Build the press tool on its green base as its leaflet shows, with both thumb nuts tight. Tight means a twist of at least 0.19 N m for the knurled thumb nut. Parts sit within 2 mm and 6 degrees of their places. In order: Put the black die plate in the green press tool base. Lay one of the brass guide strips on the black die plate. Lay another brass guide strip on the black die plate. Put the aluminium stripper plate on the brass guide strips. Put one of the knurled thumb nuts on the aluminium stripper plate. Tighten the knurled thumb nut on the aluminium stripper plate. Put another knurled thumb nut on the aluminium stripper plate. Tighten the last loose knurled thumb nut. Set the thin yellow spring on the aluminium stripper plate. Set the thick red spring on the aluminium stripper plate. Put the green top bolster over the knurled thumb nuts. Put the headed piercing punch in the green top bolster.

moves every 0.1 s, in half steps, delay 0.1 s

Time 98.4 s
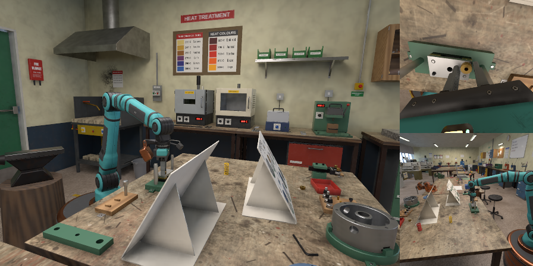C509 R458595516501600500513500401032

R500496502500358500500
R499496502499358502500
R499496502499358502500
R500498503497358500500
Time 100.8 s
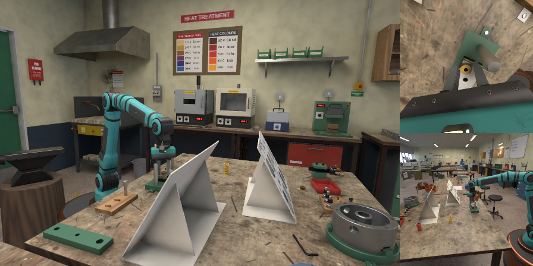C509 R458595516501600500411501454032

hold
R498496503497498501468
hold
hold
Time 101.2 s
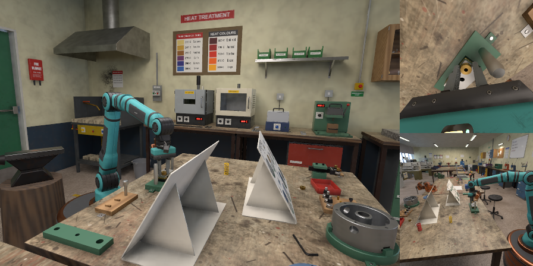C509 R459595516500600500415500448024

R496496502500500500500
R496496502500508500500
R496496502500546500500
R496496502500592500500
R496496503501628498500
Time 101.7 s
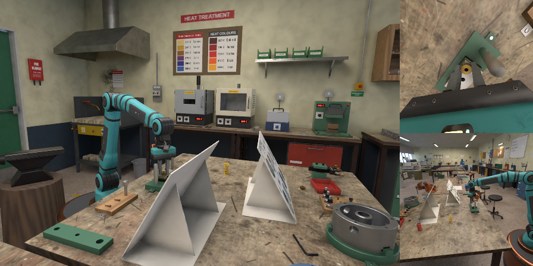C509 R459595516500600499409500459024

R497496501503640499500
R498496502502644498500
R498496502502644500500
R497496503500644500500
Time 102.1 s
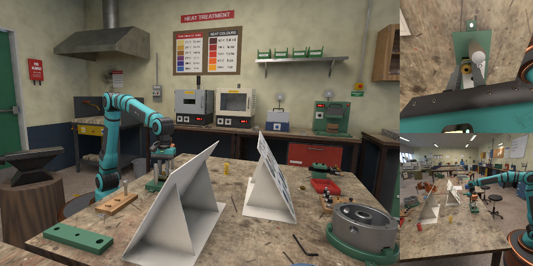C509 R459595516500600500404500527024

R496496502500644500500
R497496503500644500500
R496496502500644500500
R497496501500644500500
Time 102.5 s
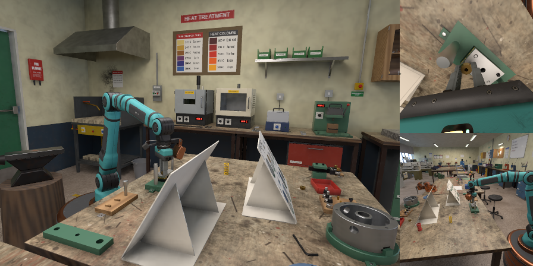C509 R459595516500600500465500594024

R498496501500644500500
R498496502500644500500
R496496503500644500500
R496496501500644500500
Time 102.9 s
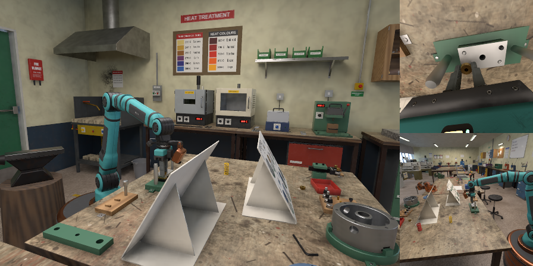C509 R459595516500600500546500589024

R497496502500644500500
R497496503500644500500
R496496502500644500500
R497496501500644500500
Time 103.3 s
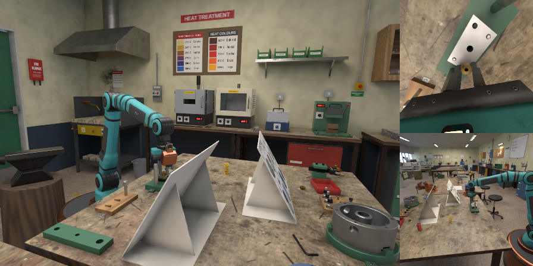C509 R459595516500600500597500526024

R498496502500644500500
R498496502500644500500
R496496501500644500500
R496496502500644500500
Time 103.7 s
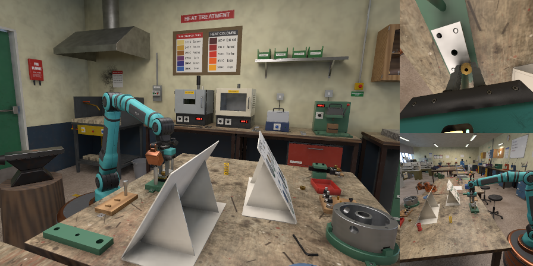C509 R459595516500600500589499455024

R497496503500644500500
R496496502500644500500
R496496503500644500500
R498496501500644500500
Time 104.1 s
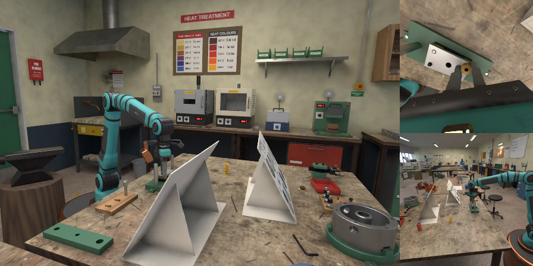C509 R459595516500600499516499401024

R496496502502636500500
R496496503502598500500
hold
R497496502500518500500
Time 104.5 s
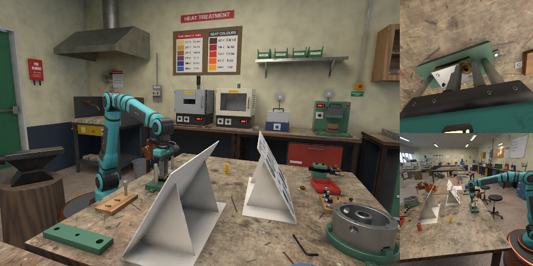C509 R459595516500600500451500413024

hold
hold
hold
R497496502500500500510
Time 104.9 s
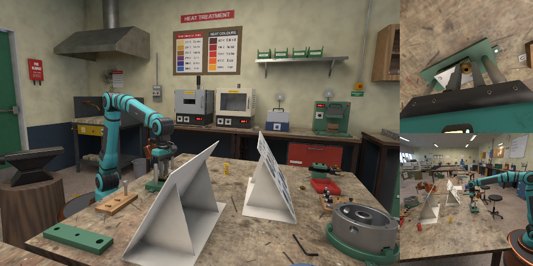C509 R459595516501600500445500417024

R497496502500500500508
hold
hold
R501498502498492501500
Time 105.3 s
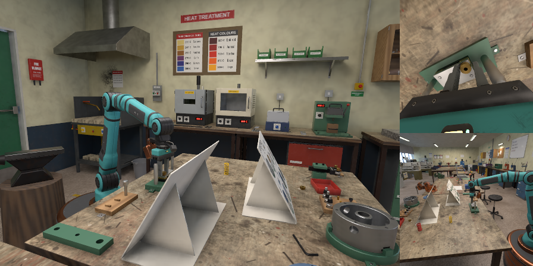C509 R458595516501600500445500417032

R499498503498454501500
R499498503498408501500
R499498503500374500500
R499496503500362500500
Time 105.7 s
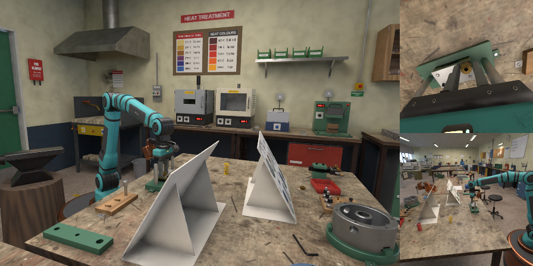C509 R458595516500600499473500404032

R498496502500358500500
R498496502498358500500
R500496502498358500500
R499498502498358499500
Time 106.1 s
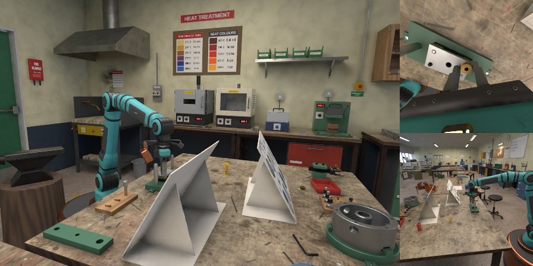C509 R458595516500600500553500415032

R499498502500358500500
R498498501498358501500
R499496503498358501500
R499496504498358501500
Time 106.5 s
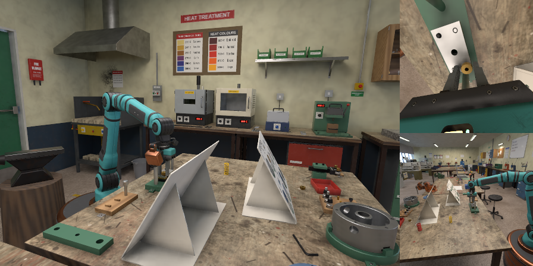C509 R458595516500600500598500482032

R498496504500358500500
R498498502500358500500
R499498502500358500500
R499498502498358499500
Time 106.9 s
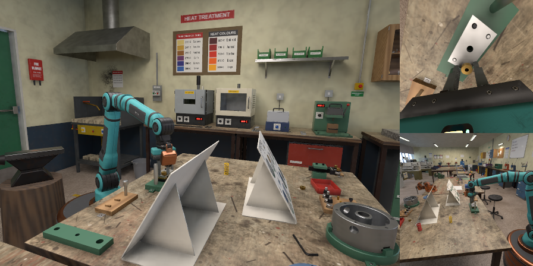C509 R458595516500600500579500561032

R500496503500358500500
R498496501500358500500
R498496501500358500500
R498498502500358500500
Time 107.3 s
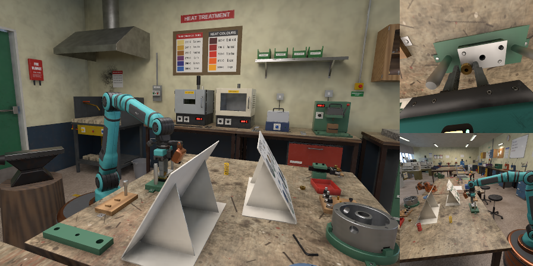C509 R459595516500600500508500600032

R500498502500358500500
R500498502500358500500
R499498502500358500500
R499496502500358500500
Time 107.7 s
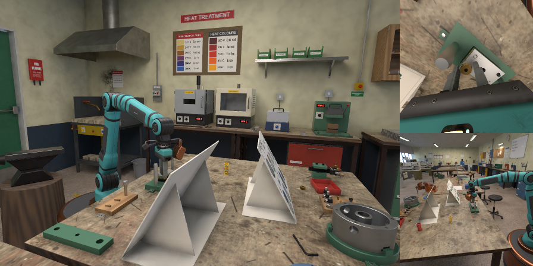C509 R459595516500600500431501573032

R500496503498358501500
R499496503498358501500
R499498502498358501500
R498496502500366500500
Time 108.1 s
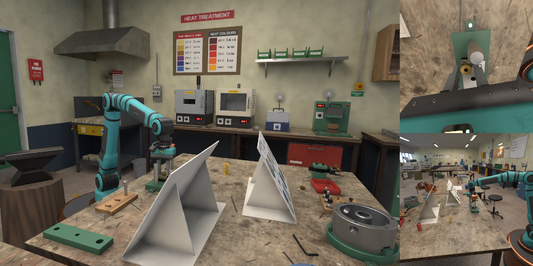C509 R459595516500600499400500498032

R500498502500404500500
hold
hold
R499496502499498502468
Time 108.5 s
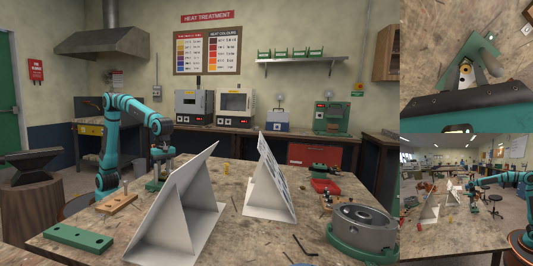C509 R459595516501600500414501448032

hold
hold
hold
R497496501500508500500
R497496501500546500500
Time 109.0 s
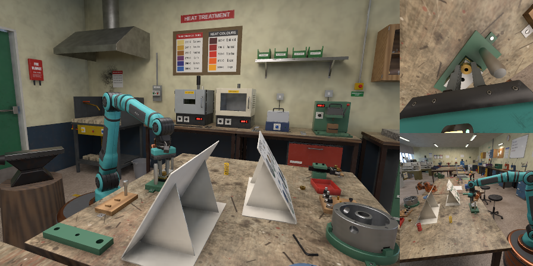C509 R459595516500600500415500447023

R497496501500590500500
R497496501500624500500
R497496501500638500500
R498496502500640498500
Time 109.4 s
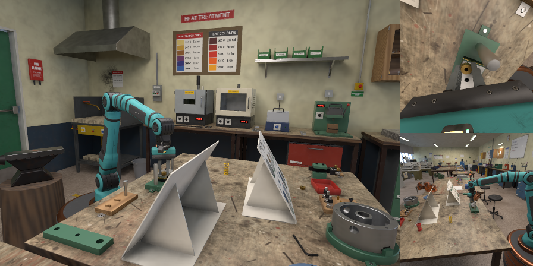C509 R459595516500600500401500485023

R498496502500640498500
R496496501499640498500
R496496502500642500500
R497496502500642500500
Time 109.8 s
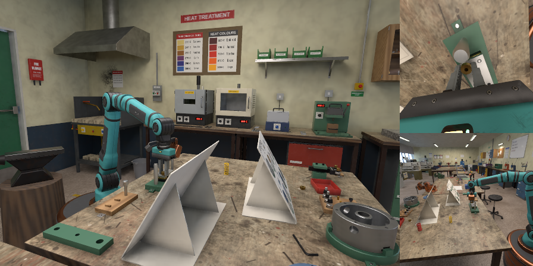C509 R459595516500600500421500561023

R496496502500642500500
R496496503500640500500
R498496501501640498500
R496496502500640498500
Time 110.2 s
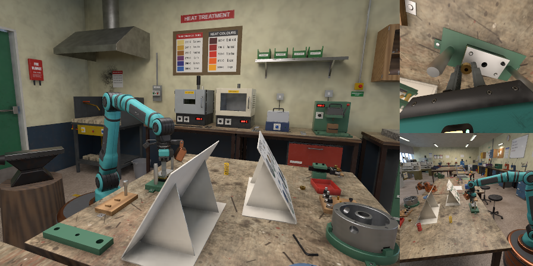C509 R459595516500600500501500600023

R496496502500640500500
R496496501500642500500
R497496502500642500500
R497496503500642500500
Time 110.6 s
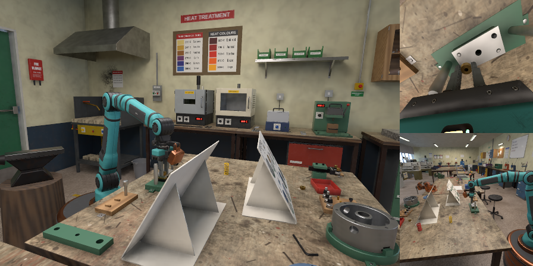C509 R459595516501600500566500575023

R496496502500640500500
R496496503500640500500
R498496501500634500500
R498496502500598500500
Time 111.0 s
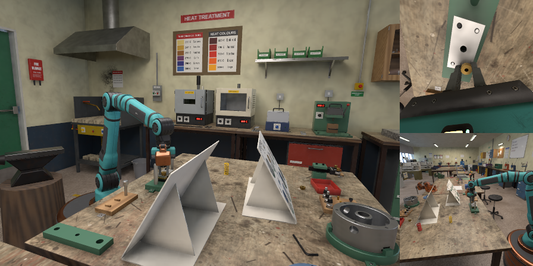C509 R459595516501600499600499494025

hold
R496498501500518500500
hold
hold
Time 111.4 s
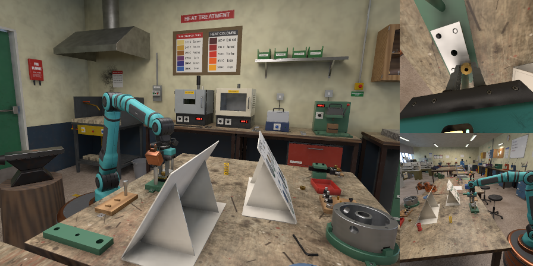C509 R459595516501600499593499463024

R496498501500514500500
R496498501500524500500
R496498502500524500500
hold
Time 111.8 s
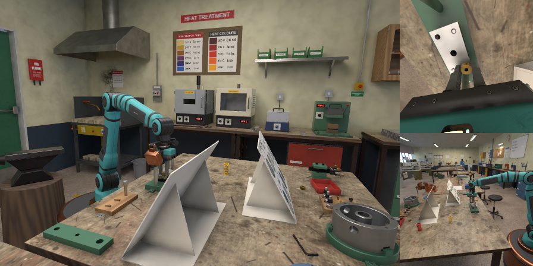C509 R459595516501600499590499456024

hold
hold
R497498504501502502511
hold
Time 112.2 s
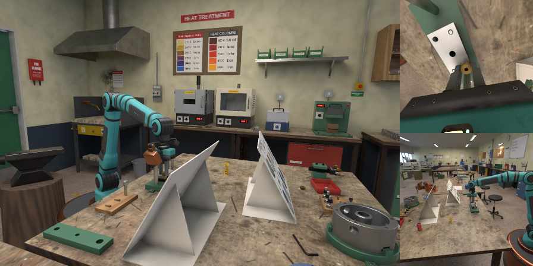C509 R459595516501600499588499453024

hold
hold
hold
hold
R499478503
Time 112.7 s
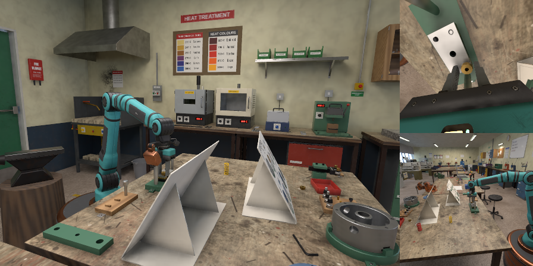C509 R458595516500600500588500452035

R501458502
R505426502496496500500
R514406501492490502500
R532398501485478506500
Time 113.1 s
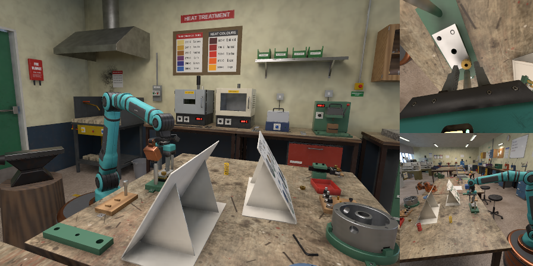C509 R459586516500600498589499454035

R547400500480470508500
R560412500476464509500
R565418501475462508500
R566424500475460507500
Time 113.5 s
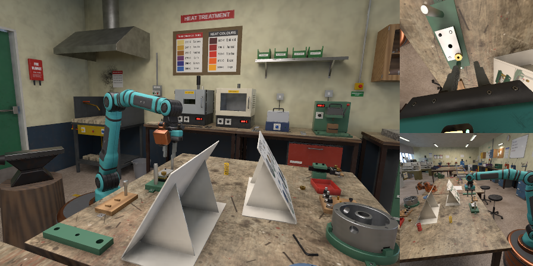C509 R468570515496599485596499471035

R566426499473460506500
R567426499472460504500
R569424500472460503500
R568424500472460499500
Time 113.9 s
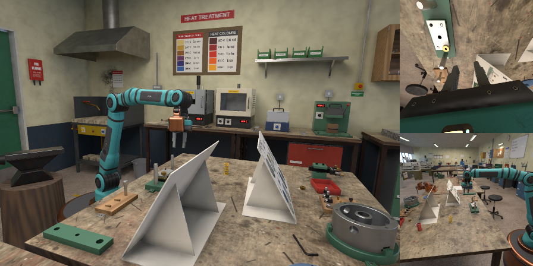C509 R480558515498595470600500495035

R570424500472460497500
R570424501472462496500
R572424501472462496500
R572426501473462493500
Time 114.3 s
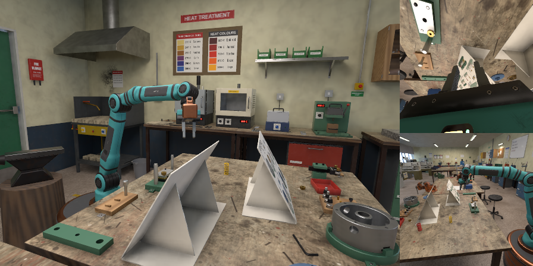C509 R492546514508589456598500518035

R571424501473460491500
R571422503474460490500
R570422503474460490500
R573422504473460488500
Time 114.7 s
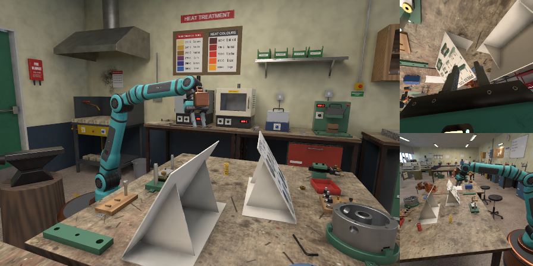C509 R505533514523581446592500540035

R573422503474460484500
R573422506475460483500
R573422506478460482500
R573422506479460481500
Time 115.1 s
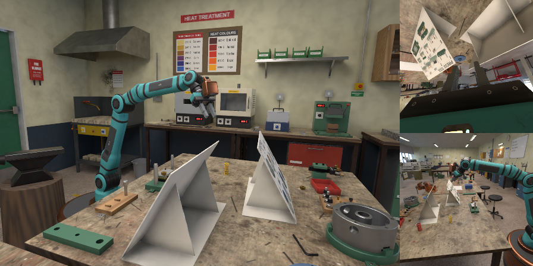C509 R517520515543570443580500560035

R574422505480460480500
R573422507481462479500
R569422508483462478500
R561430509484466480500
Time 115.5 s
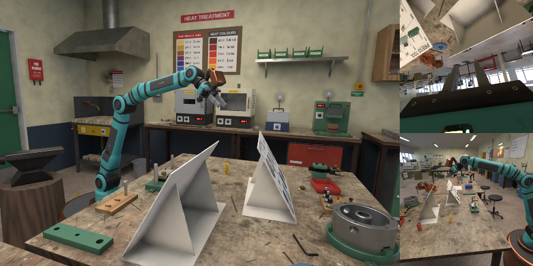C509 R529509516560560447566500575035

R549442506487472482500
R532462506493482488500
R517478503497490492500
hold
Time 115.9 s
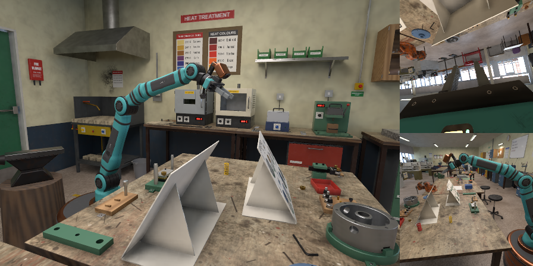C509 R537500517573551453554500584035

R499496503
hold
hold
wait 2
B500502498
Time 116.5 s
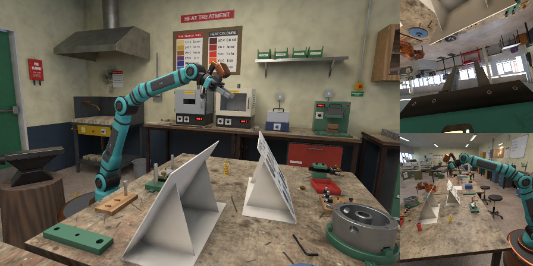C509 R537500517573550454553500585035

B499506495
B499511491
B498515487
B498520483
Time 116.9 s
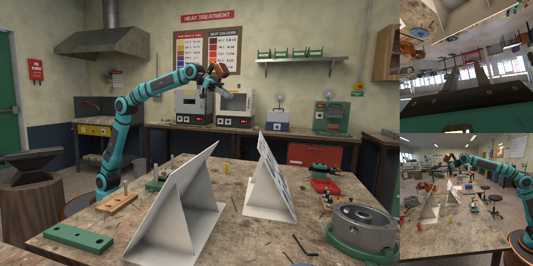C509 R535500515572550452555500583035

B497524479
B497529475
B497533471
B497538467
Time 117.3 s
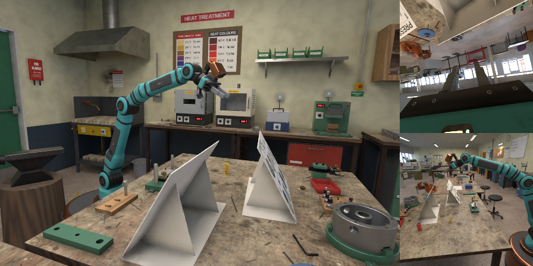C509 R529500512569550448561500580035

B497542464
B496546461
B496549458
B496553454
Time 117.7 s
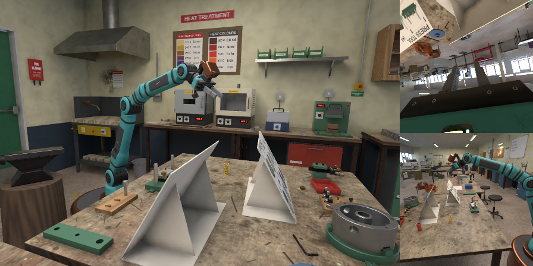C509 R519500507563550441569500573035

B496556451
B495560448
B495563445
B495566443
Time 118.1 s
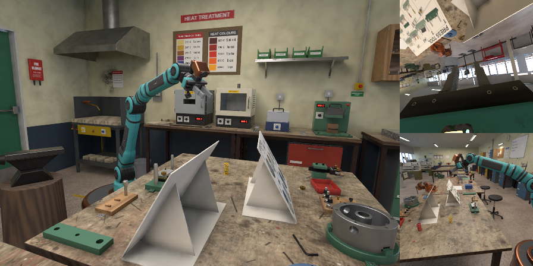C509 R505500503554550432578500562035

B496569441
B496572438
B496574436
B495575434
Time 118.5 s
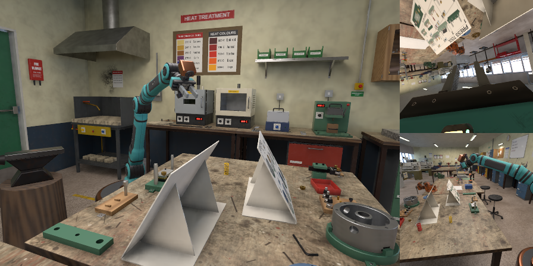C509 R488500500542550424588500548035

B495577433
B495579432
B495581431
B496582430
